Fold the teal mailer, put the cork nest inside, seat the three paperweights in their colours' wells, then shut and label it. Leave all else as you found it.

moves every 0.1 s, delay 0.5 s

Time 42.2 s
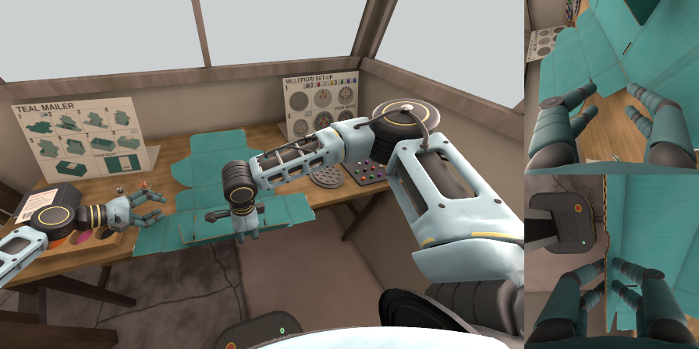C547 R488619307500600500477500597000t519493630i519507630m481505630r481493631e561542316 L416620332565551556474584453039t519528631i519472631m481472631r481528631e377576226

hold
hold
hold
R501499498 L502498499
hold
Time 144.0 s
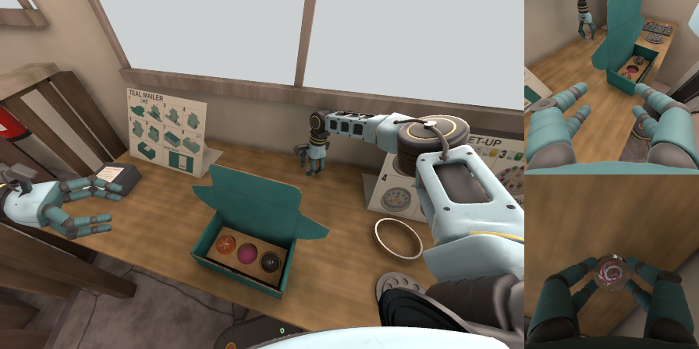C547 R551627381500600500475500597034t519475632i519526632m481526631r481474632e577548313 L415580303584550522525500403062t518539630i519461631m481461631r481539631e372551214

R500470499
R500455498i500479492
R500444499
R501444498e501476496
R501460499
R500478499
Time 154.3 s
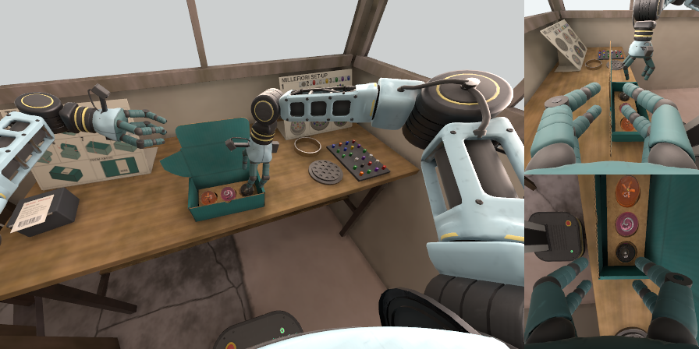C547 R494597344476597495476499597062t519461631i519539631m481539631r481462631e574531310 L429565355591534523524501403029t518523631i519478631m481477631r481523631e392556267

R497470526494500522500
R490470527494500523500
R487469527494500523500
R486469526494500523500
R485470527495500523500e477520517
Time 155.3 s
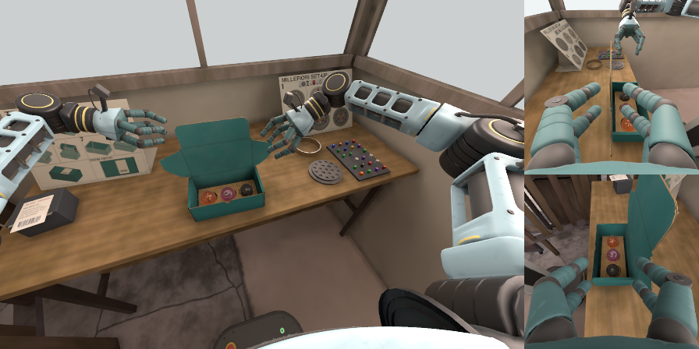C547 R507577356424562481476500597062t519461631i519539631m481539631r481462631e593545304 L429564355591535523524501403029t518523631i519477631m481477631r481523631e392556267

hold
R500499498
hold
hold
hold
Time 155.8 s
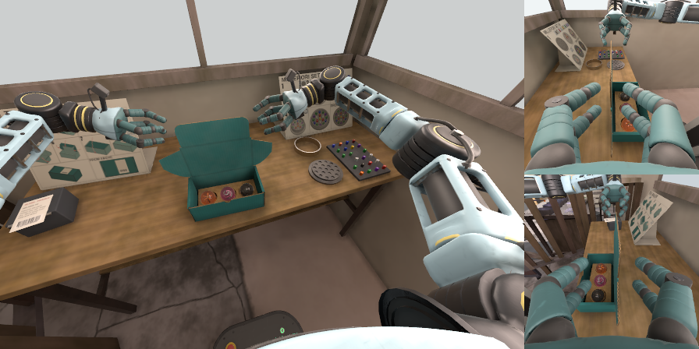C547 R500564371409536477476500597062t519461631i519539631m481539631r481462631e579552312 L429564355591535523524501403029t518523631i519477631m481477631r481523631e392555267

hold
R499500498
R499500498
hold
hold
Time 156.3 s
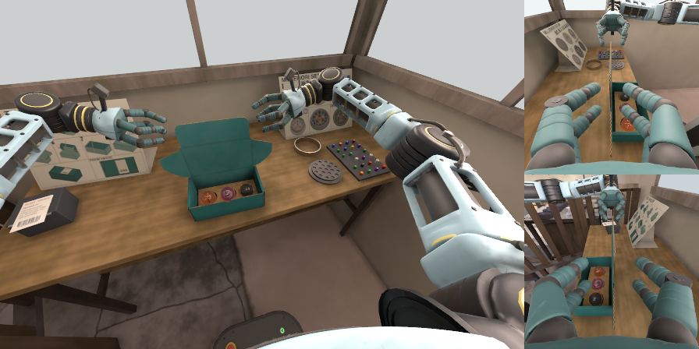C547 R499564372409534478476500597062t519461631i519539631m481539631r481462631e577553312 L429564355591535523524501403029t518523631i519477631m481477631r481523631e392555267

hold
R489503495501499500500t500512500i500488500m500488500r500512500e492507502 L512504501t500498500i500504499m500504499r500496499
R477507492e488512503 L522508504501500500500t500493498i500512496m500512496r500488496
R468511491t500512500i500488500m500488500r500512500e484517503 L531511506t500497500i500505499m500505499r500495499
R469511492501500500500t500510500i500488500m500488500r500511500 L530511507501500500500t500492497i500512496m500512496r500488496
R478508493t500506499i500491498m500492499r500509498 L522508504501500500500t500502501i500495502m500496502r500505502
Rt500504500i500496500m500497500r500504500 Lm500495502
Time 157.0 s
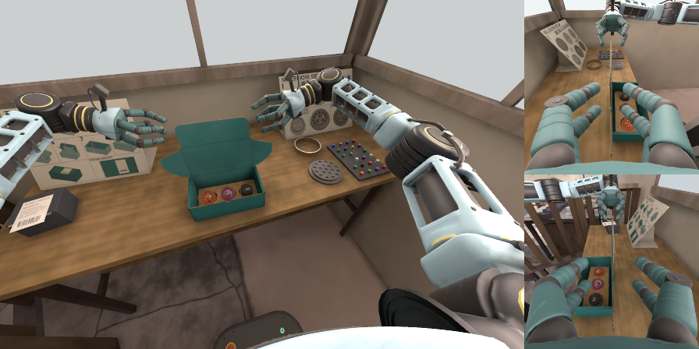C547 R499564372409534478476500597062t519461631i519539631m481539631r481462631e577553312 L429564355591535523524501403029t518523631i519477631m481477631r481523631e392555267

Rt500504499i500494498m500494499r500507498
Rt500512496i500483494m500483494r500518494 L501499498
Rt500503499i500496499m500495499r500505499
Rt500508498i500488497m500488496r500512496
Rt500494503i500508504m500508504r500491504
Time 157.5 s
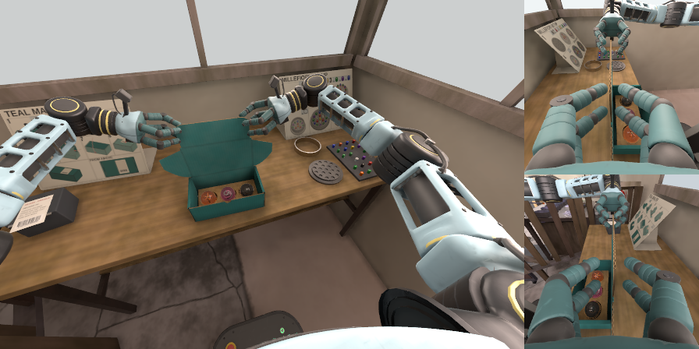C547 R488568369409534477475499597029t519478631i519523631m481523631r481477631e573558313 L440568358591534523524502403012t518516629i519487629m481487628r481513628e394557268

Rm500508503r500491503
Ri500509503
hold
hold
hold
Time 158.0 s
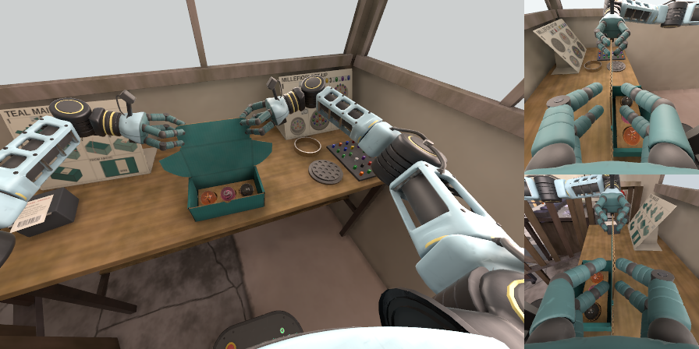C547 R487569369409534478475498597011t519485629i519513628m481512628r481489628e573558313 L441569358591534523524502403024t518520631i519480631m481480631r481520631e394558268

Rt500505500i500495500m500496500r500504500 L501500499t500496500i500505500m500505500r500495500
R500499498
Rt500505500i500495500m500496500r500505500 Lt500496500i500505500r500495500
Rt500506500i500495500m500496500r500504500 L500499498t500496500i500505500m500505500r500495500
R501499499t500505500i500495500m500496500r500504500 Lt500496500i500505500m500505500r500495500
Rt500506500i500495500m500496500r500504500 Lt500496500i500505500r500495500
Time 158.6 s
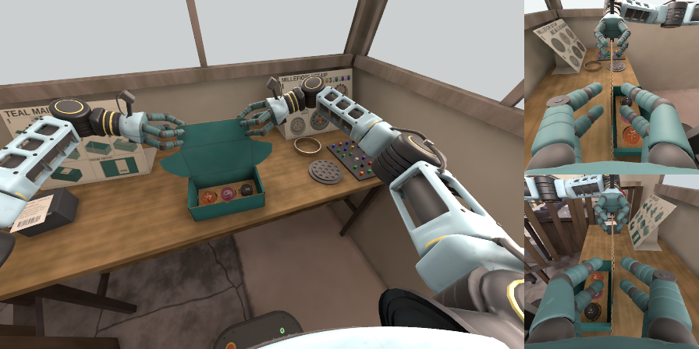C547 R487569369409534478475498597023t519480631i519520631m481520631r481480631e573558313 L441569358591534523524502403024t518520631i519480631m481480631r481520631e394558268

Rt500506500i500495500m500496500r500504500 Lt500496500i500505500m500505500r500495500
Rt500506500i500495500m500496500r500504500 Lt500496500i500505500m500505500r500495500
Ri500495500m500496500r500504500 Lt500496500i500505500r500495500
R500499498501500500500t500500499i500500499m500496500r500504500 L501499498501500500500t500495500i500505500m500505500r500499500
R500500497505500501500t500500499i500500499m500496500r500505500 L501499498504501501500t500495500i500500499m500502500
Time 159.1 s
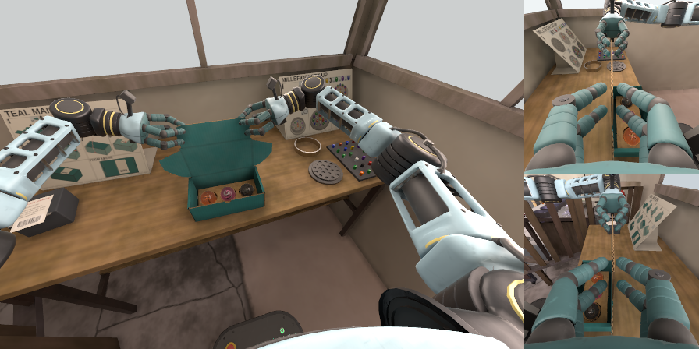C547 R487569369409534478475498597008t519488631i519513631m481514631r481486631e573558313 L441569358591534523524502403011t518514631i519487631m481487631r481513631e394558268

R500500496509499502500t500507497i500491496m500495497r500505497 L501500497508501502500t500497498i500508496m500506497r500492496
R501500494512498503500t500515493i500479490m500484491r500516491 L502500495512502503500t500489494i500520489m500517490r500479489
R502501493514497504500t500520489i500469482m500474483r500526483 L502501493515503504500t500483489i500530481m500527482r500470481
R503502491517496504500t500520488i500467479m500472482r500528481 L502502491517504505500t500482489i500531479m500528481r500468479
R503503490519496504500m500473483r500527482 L502503490519504506500m500527483
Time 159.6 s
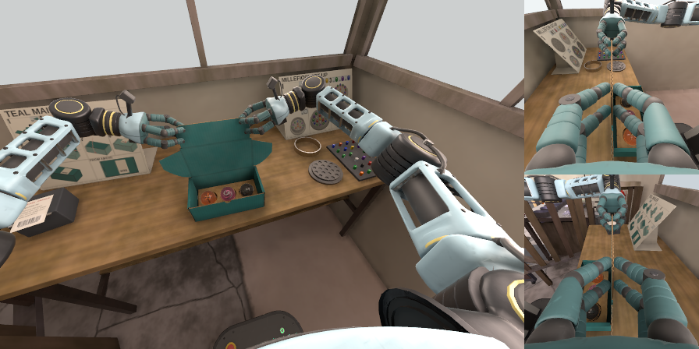C547 R487569369409534478475498597000t519493632i519510632m481510631r481492631e573558313 L440569358591534523524502403000t518509631i519492632m481492631r481509632e394558268

R503504490520495503500 L502504490520505507500m500526483
R503504490521495503500i500468480m500474484 L502505490520505507500i500530480r500469480
R503505491521495503500e511505495 L502506491520505508500
R503506492521495503500e512503494 L502507491520505508500
R503507492521495502500 L501507492520505509500
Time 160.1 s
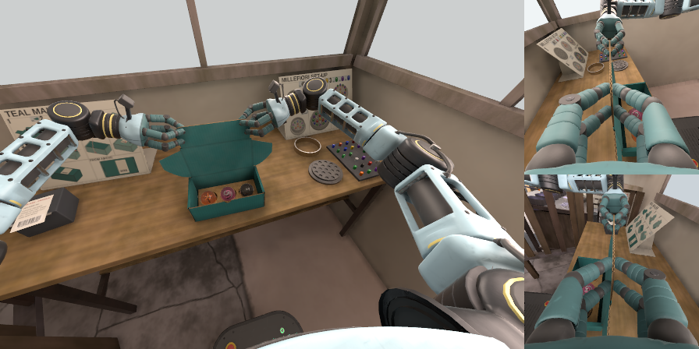C547 R488569367408534481473480594000t519496630i519509631m481507630r481494630e577560312 L441569356590534526520520404000t518506630i519493631m481495630r481508631e391560265

R503507492521496502500 L501508492520505509500
R502507492522496502500 L501508492520504509500
R502508493522496501500 L501509492519504509500
R502508493521496501500 L501509492519504510500
R502508493521497501500 L501510493519504510500
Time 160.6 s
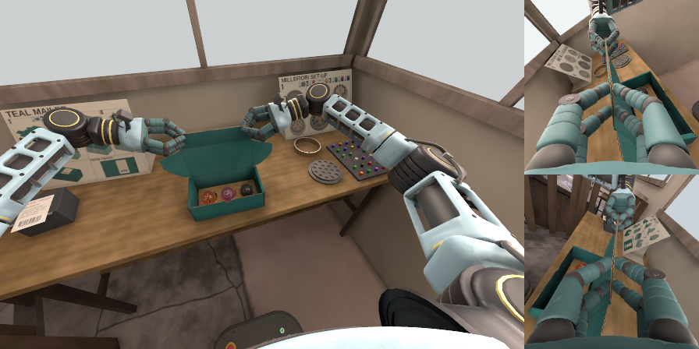C547 R488570364407535486469452582000t519496630i519509631m481506630r481493630e583563310 L442570353589535531511548413000t518506630i519493631m481495630r481508631e387563260

R502508494521497501500 L501510494519503510500
R502508494522498500500 L501510494519503510500
R501509494522498500500 L501510494519502510500e494504488
R501509495522498500500e510502493 L501511495520502511500e494503488
R501509495521498500500m500476485 L500511495519502511500i500529481r500468479
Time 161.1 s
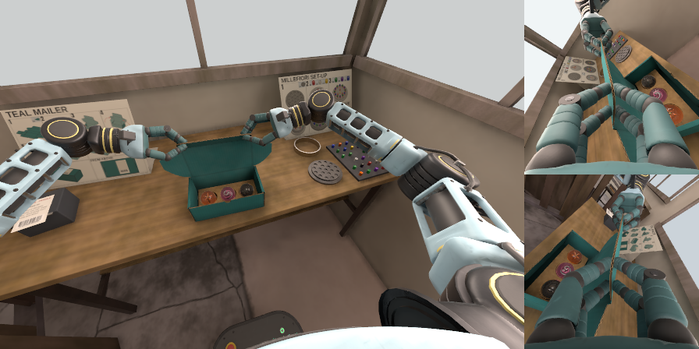C547 R489573361407536491467428561000t519496630i519509631m481506630r481493630e588566306 L443573350586536536499572430000t518506630i519493630m481495630r481508631e384566255

R501509496521499500500 L500511496519502511500
R501509496521499500500 L500511496519501511500
R501509497522500499500 L500511497519501511500
R501509497522500499500 L500511497519500511500
R500509498522501499500 L500511498519500511500
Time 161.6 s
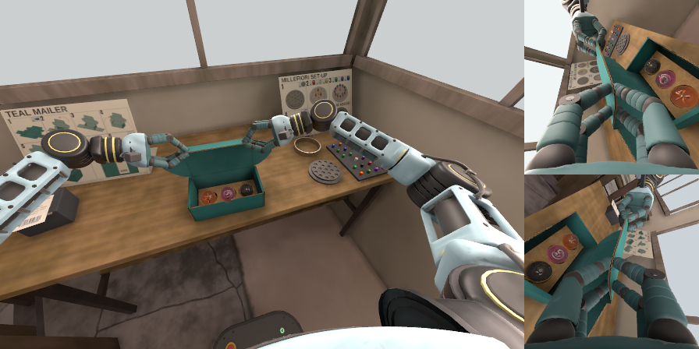C547 R490577359407536500466412534000t519495631i519508631m481506630r481493630e592568303 L443576347583536544486588454000t518507630i519494630m481496630r481508631e381568249

R500509498522501500500 L499511499519499511500t500482490m500524484r500467478
R500509499522501500500t500522487m500477486r500529481 L499511500519499511500
R500509500522501500500 L499511500519499511500
R500509500522502500500 L499511501519498511500
R500508501522502500500 L499511501520498511500
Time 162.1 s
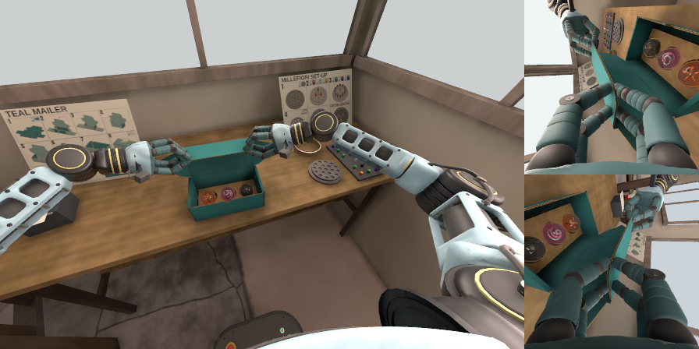C547 R490581358406534510466406504000t519495631i519508631m481506629r481493631e596570299 L444580346578534552472594481000t518507630i519494630m481496629r481509631e379571244

R500508501522503500500i500470481m500478487r500530480e503507493 L499511502520497511500i500528483m500523486r500467478e501509492
R499508502521503501500e502508494 L498510502520497510500e502510493
R500508502520503501500 L498510503518497510500
R500505502514503501500 L498507502513497507500
Rt499523486m500479488r500530480
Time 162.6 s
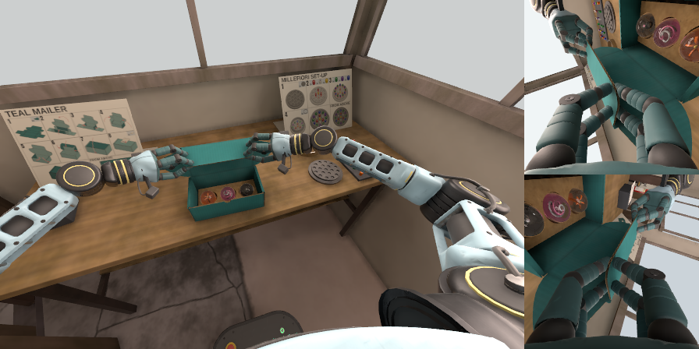C547 R490585358406529521467409474000t519495631i519508630m481505629r481492631e599574295 L444584346573529562459591506000t518508630i519494630m481496629r481509632e379574240

R501498499499501499500 L499500499499499500500
R501495498492500498500 L499497498493500498500
R502493497488500498500 L499496498489500496500
R501493497486500498500 L499495498487500495500
R502492497484499498500i500471482m500480489r500531479 L500494497485500494500t500481489i500527484r500466477
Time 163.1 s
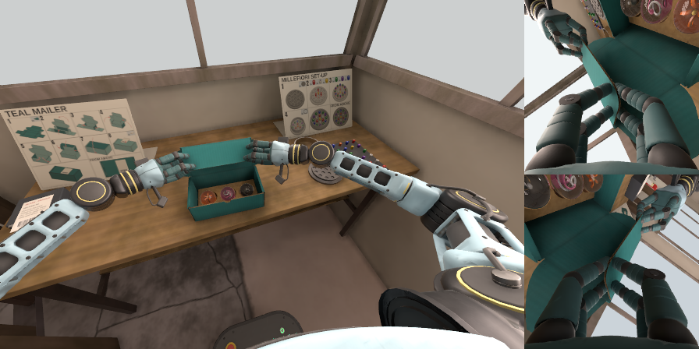C547 R489589359407520531466420450000t519494631i519507630m481505629r481492631e599578292 L443588348568520570447580528000t518508630i519494630m481496629r481509632e380579237

R502491497482499498500 L500493497483501493500
R502490497480499499500 L499492497482501492500
R501489498480499499500 L499492497481501491500
R501489498479499499500 L499491498481501491500
R501489499479499499500 L499491498481500491500
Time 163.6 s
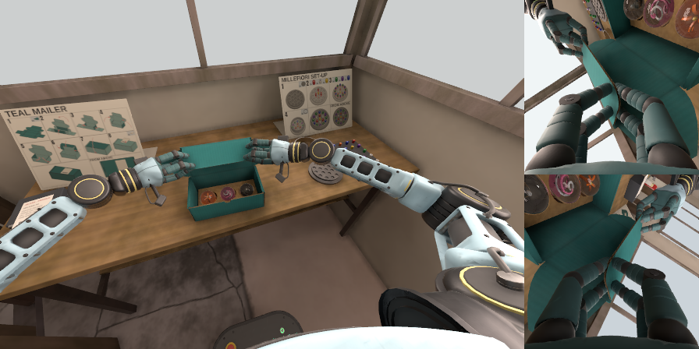C547 R490588359407524528465416458000t519494631i519507630m481505629r481492631e599575294 L443587347569523568450584521000t518508630i519494630m481496629r481509632e379577238

R501489499479499499500 L499491499481500491500m500523486r500466476
R501490499479500500500 L499492499481500491500e502491512
R501490500479500499500 L499492500481500490500e502491511
R501490500479500499500t500524485 L499492500481500490500
R500490501479500499500 L499492501481499490500
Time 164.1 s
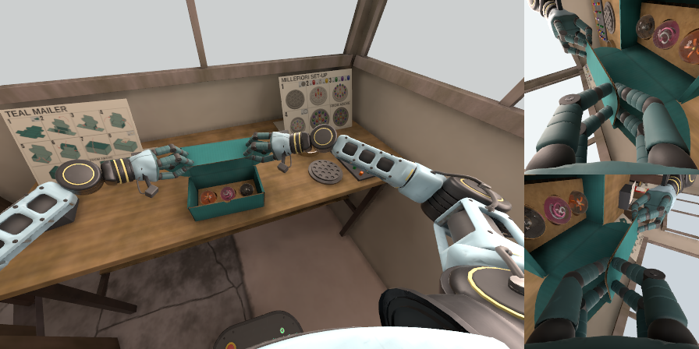C547 R490584358407532518465408483000t519494631i519507630m481506630r481492631e598572297 L444583347574531559461592499000t518508630i519494630m481496629r481509632e379573241

R500490502479501500500e491492509 L499491501481499491500
R500490502479502500500 L499492502481499491500
R500491503480502499500 L499492502482499491500
R500493502486501499500 L499495501487499494500
hold
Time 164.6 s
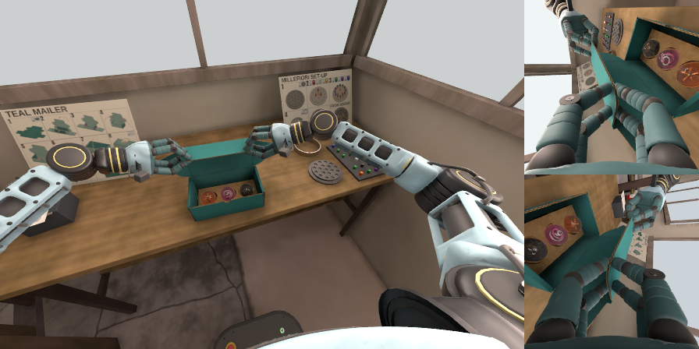C547 R490580358407536507464407512000t518494631i519507630m481506630r481493631e595569300 L444580346579536550475593474000t518507630i519494630m481495630r481508632e380569246

hold
L500500498499500500500
hold
hold
L500500499500500500500
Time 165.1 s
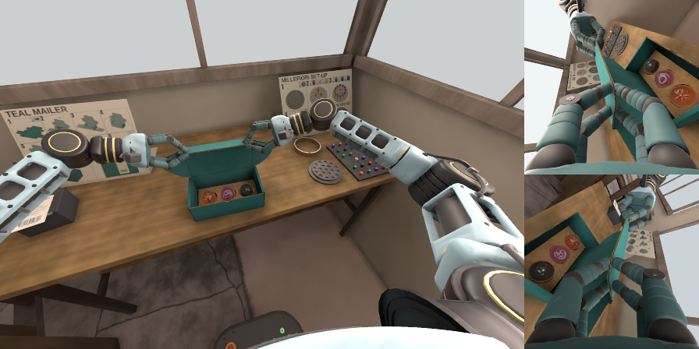C547 R490577359407538498465415539000t519494631i519507630m481507630r481494631e592566303 L443576347583537542487586450000t518507630i519494630m481495630r481508631e381567250

hold
Lr500467475
hold
L500499499
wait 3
Rt500517490i500479489m500484492r500521487 Lt500486493i500520490m500518491r500475485
Rt500505497i500494497m500495498r500507497 Lt500496499i500506498m500505498r500492497
Rt500499500i500501500m500501500r500499500 Lt500501500i500499500m500499500r500501500
Rt500497500i500503500m500503500r500497500 Lt500503500i500497500m500497500r500503500
Rt500494500i500505500m500505500r500495500 L501500499t500505499i500494499m500494499r500506499
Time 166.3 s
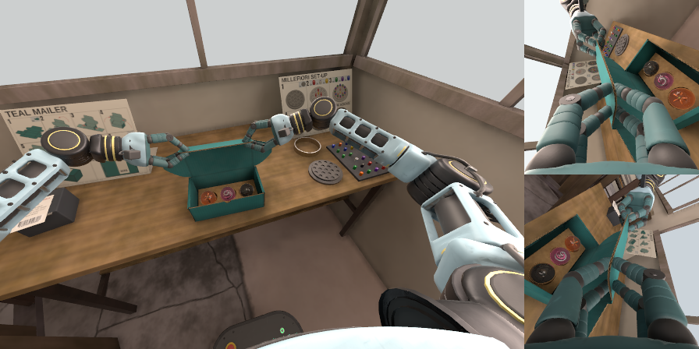C547 R490576359407537497465416540000t519494631i519508631m481507630r481493631e592566303 L443576347583537541488585448000t518508630i519493631m481494630r481508632e382567250

Rt500483499i500516499m500517500r500485499 Lt500514500i500484500m500484500r500514499
Rt500485500i500515500r500487500 Lt500512500
Rt500491500i500508500m500509501 Lt500508501i500490501m500490501r500508500
Rr500496500 Li500497500
Rr500499500
R505499500 L495499497
R523498505 L477498493
R540497509502498500500 L460498489502502501500
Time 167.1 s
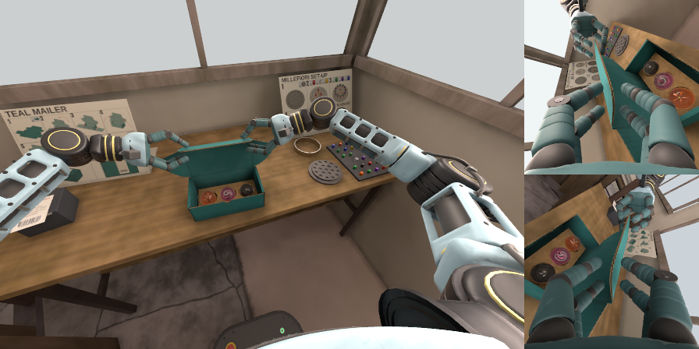C547 R490576359407538497465416540028t519478631i519522631m481522630r481480631e592566303 L443576347583537541488585448026t518521631i519479631m481480630r481521631e382567250

R540498510511491500500 L460500490509510506500
R529501509521483499500 L470502493518518512500
R519504509528477499500 L480504498524523515500
R514504509531475499500 L484504500526525516500
R514504507532474499500e480495513 L485504500527525517500e511494522
R514503506533475498500 L485503498527525517500e511492521
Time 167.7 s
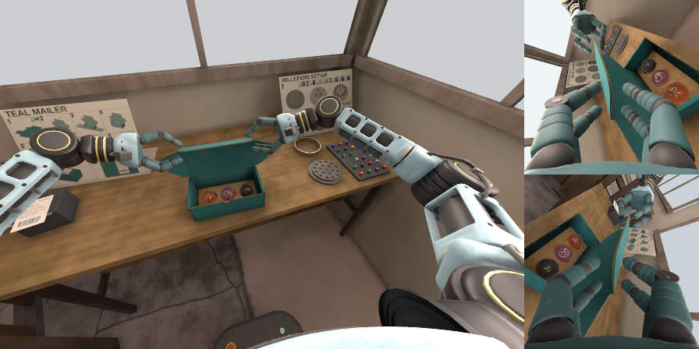C547 R496576360407538497464416540028t519478631i519522631m481522631r481478631e594566302 L437576346583537541488585448028t518522631i519478631m481478631r481522631e380567248

R514503505533475498500 L485503498528525517500e511490521
R513503506532475498500 L485503498527525517500e512491521
R513503506532475498500 L485504499527525517500e512490521
R513503506531475498500 L486504499527525517500e510488517
R513503506532475498500 L486503499527525517500
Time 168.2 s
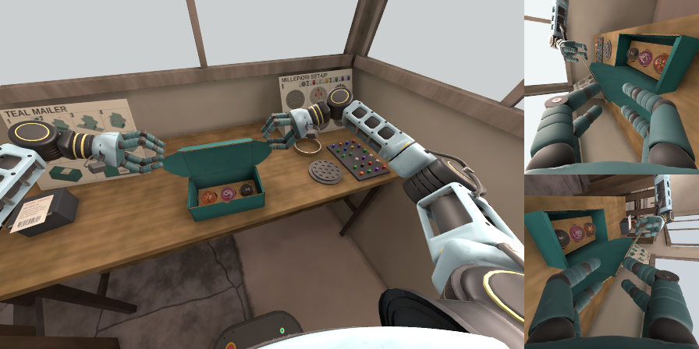C547 R506577364411542484458409495028t519478631i519522631m481522631r481478631e590567304 L427577344586543528460590485028t518522631i519478631m481478631r481522631e383567253

R512503506532475498500 L487503499527525517500
R507503507532475498500 L490502502527525518500
R502502509532475499500 L494502507527525518500
R496502511532475498500 L498502511527525517500
R493501512532475498500 L501502514527525517500
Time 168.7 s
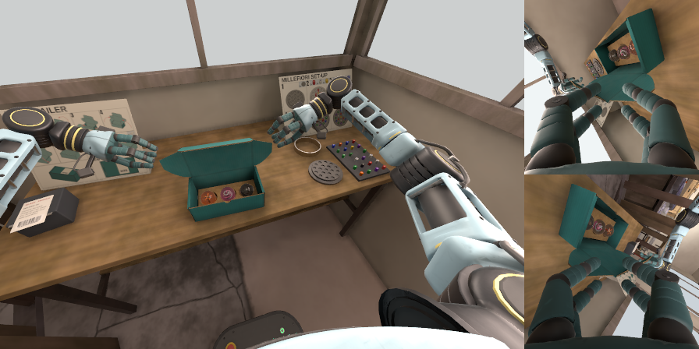C547 R512579367420554476468426440028t519478631i519522631m481522631r481478631e583563309 L420579344583554516444574538028t518522631i519478631m481478631r481522631e387563260

R491501512532475498500 L502501515527525517500
R491501510529477499500 L502501514525523516500
R494501507520484499500 L502500509518515511500
R497500503
R499499500504498500500 L501499500503502502500
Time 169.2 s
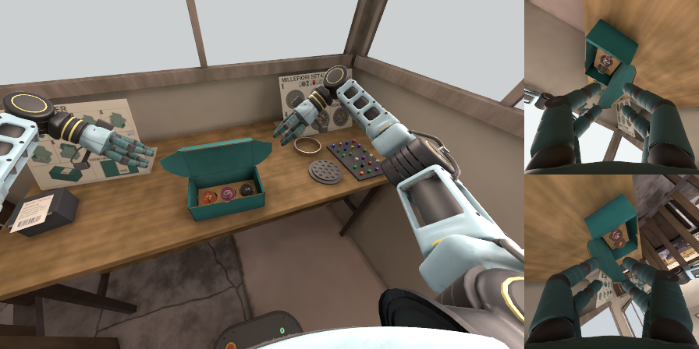C547 R515581371430568477496464407028t519478631i519522631m481522631r481478631e577559312 L415581346573568512453536581028t518522631i519478631m481478631r481522631e391558266

hold
hold
R499501498t500501500m500498500r500501500 L502501498t500498500i500501500m500501500r500498500
R492510497t500502499i500497499m500496499r500504499 L509510500t500497499i500504499m500504499r500495498
R484519495500499500500t500507498i500490498m500489497r500510497e492505502 L517520502500499500500t500493498i500509498m500510498r500489497
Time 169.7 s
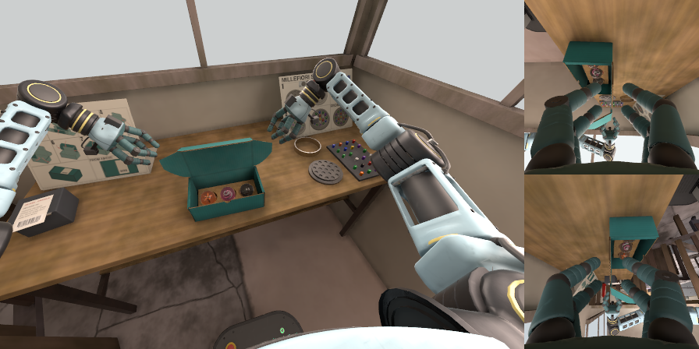C547 R512582375438576483524498403028t519478631i519522631m481522631r481478631e572557314 L416582352563576515476501597028t518522631i519478631m481478631r481522631e395556269

R477527494499498500500t500502499i500497499m500496499r500503499 L523528505t500498499i500503499m500503499r500496499
R477528494499498500500t500506499i500492498m500491497r500508498 L524528505499499500500t500501501i500499501m500498501r500502501
R484521495t500498501i500504501m500505501r500496501 L517520503
R492510496500499500500i500504502r500496502 Li500497501
Ri500505502
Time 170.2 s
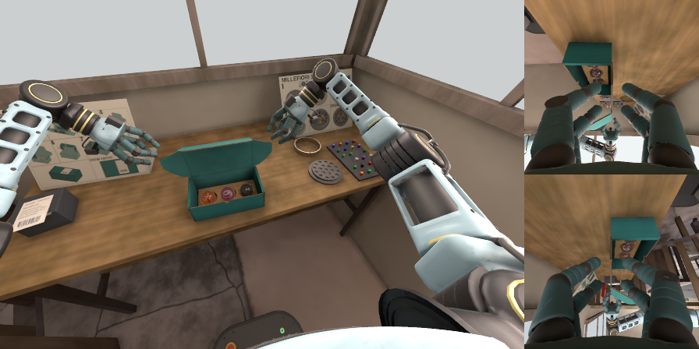C547 R511583375437576484524500403027t519478631i519522631m481521631r481479631e572557314 L416582352562577515476500597026t518521631i519479631m481479631r481521631e395556269

R500499498
hold
hold
Rt500504501i500495500m500496501r500505500 L501500499t500494500i500505500m500505500r500495500
R500500498
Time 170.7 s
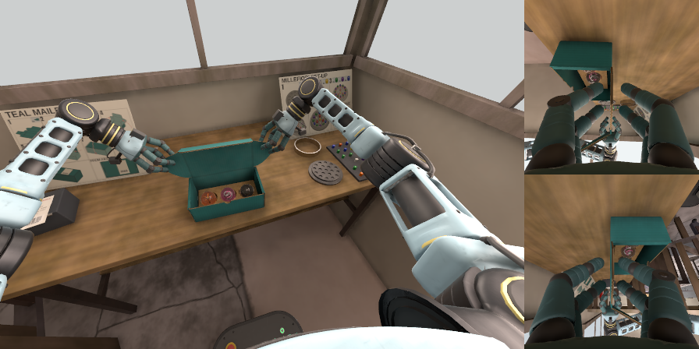C547 R504593374438576482527498404020t519482630i519518630m481517630r481483630e569562314 L424593354562577515475502597023t518520631i519481631m481480631r481519631e397562270

R500499498t500505500i500495500r500506500 L501500498t500494500m500505500r500495500
Rt500506500i500495500m500495500r500506500 Lt500494500i500505500m500505500r500495500
Rt500506500i500495500m500494500r500505500 L500499498t500494500i500505500m500505500r500495500
Rt500505500i500495500m500494500r500506500 Lt500494500m500505500r500495500
Rt500506500i500495500m500494500r500506500 Lt500494500i500505500m500505500r500495500
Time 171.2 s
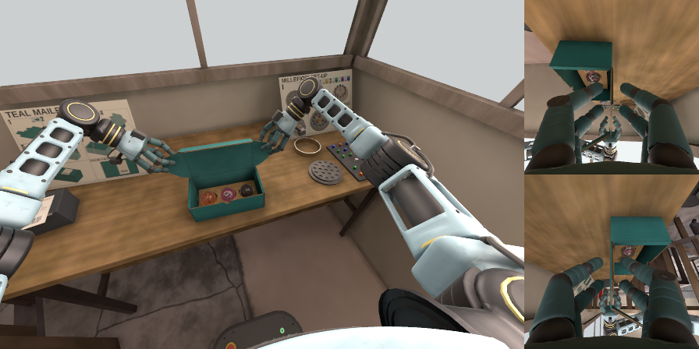C547 R503593374438576482527499404020t519482631i519518631m481519631r481482631e568562314 L425593354562577515475501597019t518517631i519482631m481482631r481518631e396562270

Rt500506500i500495500m500494500r500506500 Lt500495500i500505500m500505500r500495500
Rt500505500i500495500m500494500r500505500 Li500505500m500505500r500495500
R501499498500501500500t500504498i500494497m500494497r500507497 L501500498501499500500t500498499i500501500m500501500r500497500
R501500496501506500500t500511493i500482490m500482490r500518490 L501501497501496500500t500490495i500512494m500512494r500489494
R502501493501511500500t500518489i500472482m500473482r500528481 L502502495500493500500t500483490i500523487m500523486r500479487
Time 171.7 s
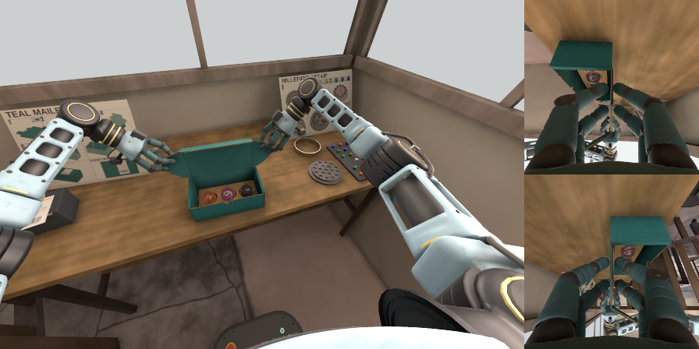C547 R503593374438576482527499404005t519490631i519511631m481511631r481490631e568562314 L424593354562577515475501597004t518509632i519489631m481489631r481511631e396562270

R503501490501516500500t500519488i500471481m500470480r500529480 L503501492500488500500t500478487i500530480m500531480r500472481
R503500489500519500500m500471481 L503500490500484500500i500529481e479506477
R502500488500521500500e532505488 L504500489501480500500t500480488m500529481r500474483
R502500487500522500500 L505500489500478500500
R501500487500522500500 L506500489500477500500
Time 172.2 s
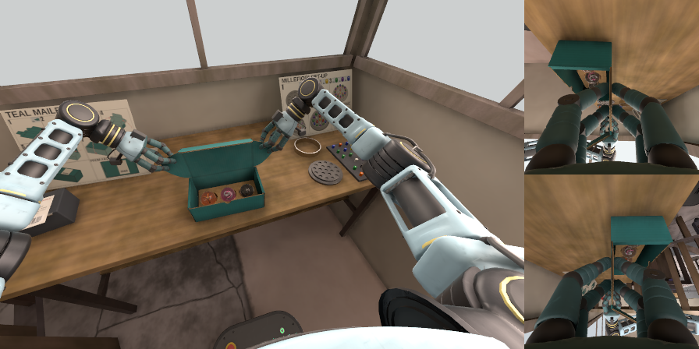C547 R503593373438577484523499403000t519494631i519508631m481507631r481494631e570562313 L425593354562577517473501596000t518506631i519491631m481492631r481506631e396563269

R500500487500522500500 L507500489500477500500
R499501487500522500500 L507500489501478499500
R499501487500522500500 L508501490501478499500
R498501488500522500500 L509501491500478499500
R497501488500522500500 L509501492500478500500
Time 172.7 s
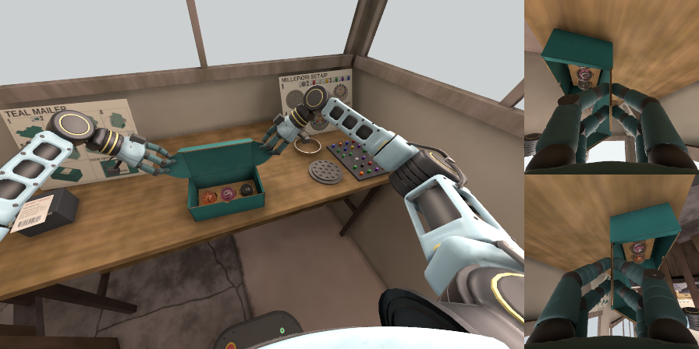C547 R504593370436577504495500400000t519494630i519507630m481507631r481494631e583565308 L426593351555577533449500586000t518505631i519492630m481492631r481505630e387565259

R496501489500523500500 L510500492500478500500
R495500489500523500500 L510500493500477500500
R495500489500522500500 L511501494500477499500
R494500490500522500500 L511501495500477499500
R493501490500522501500 L512501495501478499500
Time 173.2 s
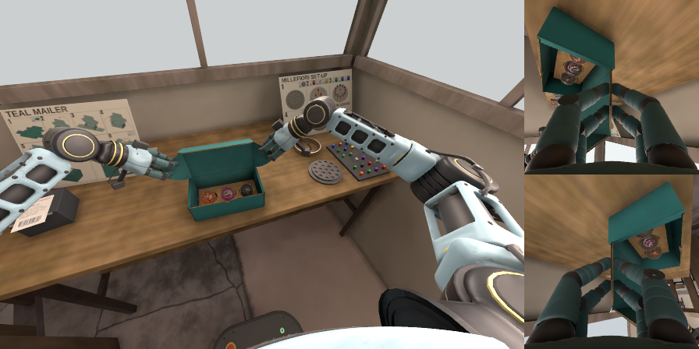C547 R503593366440576525463501407000t519494630i519507630m481507631r481495631e593565303 L429593348541576550424499565000t518505631i519492630m481492631r481505630e381565250

R493501491500523501500 L512501496500478500500
R492501491500523501500 L512501497500478500500
R491500492500523500500 L512500498500477500500
R491500493500523500500e478501513 L512500499501477500500
R491500494500522500500 L513501499501477500500e514502522
